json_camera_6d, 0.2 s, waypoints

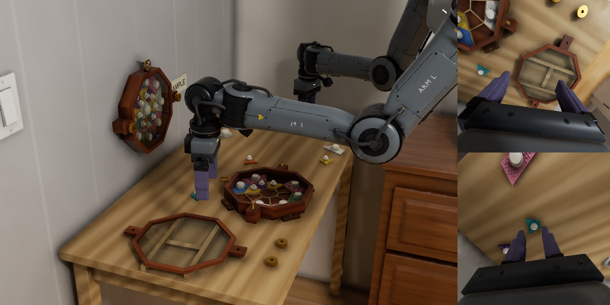R 265 -135 1884, 0 91 41, -65 31 -69, 34. L -50 70 1244, 0 91 42, -15 41 -90, 94. Base. Camera 719, 0 -91 -42
{"right": {"position": [0.265, -0.135, 1.884], "rotation": [0.758, 0.269, -0.595, -0.652, 0.314, -0.690], "gripper": 0.034}, "left": {"position": [-0.050, 0.070, 1.244], "rotation": [0.989, 0.063, -0.137, -0.151, 0.411, -0.899], "gripper": 0.094}, "base": [0.000, 0.000, 0.000]}

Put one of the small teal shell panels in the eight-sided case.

{"right": {"position": [0.265, -0.116, 1.891], "rotation": [0.766, 0.266, -0.585, -0.643, 0.319, -0.696], "gripper": 0.034}, "left": {"position": [-0.050, 0.070, 1.244], "rotation": [0.989, 0.063, -0.137, -0.151, 0.411, -0.899], "gripper": 0.094}, "base": [0.000, 0.000, 0.000]}
